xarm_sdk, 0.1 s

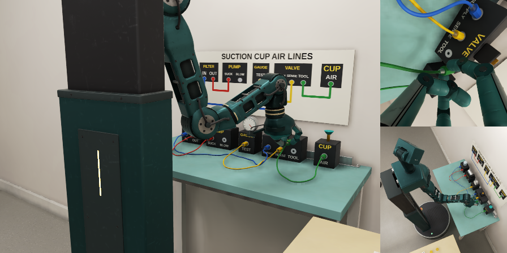R 477 -224 82, 72 -11 -68, 68 -3 73, 23, tips 0 30 105, 13 7 150, -13 8 150. Base. Camera -672 -518 376, 84 50 -20, 51 -86 0
arm.set_servo_cartesian([476.6, -224.4, 82.5, 133.0, 2.8, 84.2])
arm.set_gripper_position(133)
arm.move_thumb(0.0, 29.6, 104.5)
arm.move_index(12.9, 7.4, 149.8)
arm.move_middle(-13.2, 7.6, 150.3)
base.move(0.0, 0.0, 0.0)

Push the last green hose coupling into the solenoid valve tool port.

arm.set_servo_cartesian([477.2, -224.5, 74.2, 133.7, 2.1, 83.7])
arm.set_gripper_position(47)
arm.move_thumb(0.0, 29.5, 104.6)
arm.move_index(-3.6, -2.2, 139.3)
arm.move_middle(3.6, -2.3, 139.6)
